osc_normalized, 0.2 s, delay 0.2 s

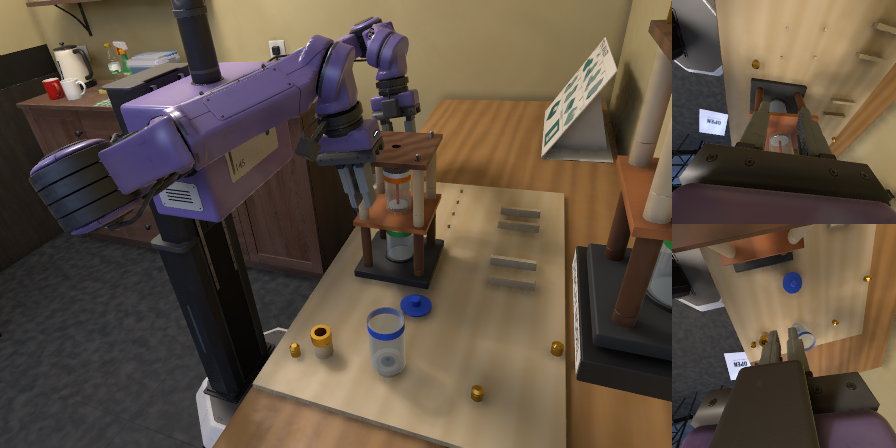R 452 -179 274, 16 7 -99, 99 -1 15, 13. L 427 134 222, 17 -18 -97, 99 4 17, 38. Base. Camera 696 -769 627, -38 76 -53, 92 39 -10

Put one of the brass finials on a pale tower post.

[-0.004, -0.133, -0.014, -0.028, 0.055, 0.002, 0.72, -0.076, -0.039, -0.280, -0.037, 0.074, -0.007, 0.19, 0.000, 0.000, 0.000]
